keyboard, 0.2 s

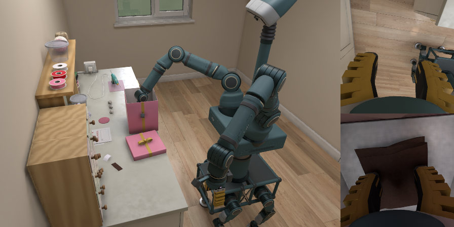R -170 1003 1407, 0 100 0, -95 0 -32, 46. L 176 781 632, 0 100 0, -28 0 96, 52. Camera 1038, 1 55 83, 100 -2 0

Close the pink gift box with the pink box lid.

R> r24 x2 L> x1
